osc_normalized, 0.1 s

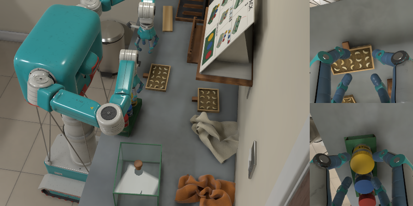R 339 -55 111, 0 1 -100, 61 -79 -1, 53, tips 0 -33 123, 33 0 123, 0 34 123, -33 0 123. L 338 215 150, -1 0 -100, -63 77 0, 52, tips 0 33 123, 33 0 123, 0 -33 123, -33 0 123. Base. Camera 731 -1151 1419, -16 62 -76, 97 25 0

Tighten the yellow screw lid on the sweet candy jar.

[0.006, 0.000, 0.000, 0.000, 0.000, 0.146, 0.22, 0.000, 0.019, 0.003, -0.028, 0.000, 0.000, 0.000, -0.028, 0.000, 0.025, 0.000, 0.003, 0.000, 0.000, 0.000, 0.000, 0.000, 0.000, 0.17, 0.000, 0.000, 0.000, 0.000, 0.000, 0.000, 0.000, 0.000, 0.000, 0.000, 0.000, 0.000, 0.000, 0.000, 0.000]
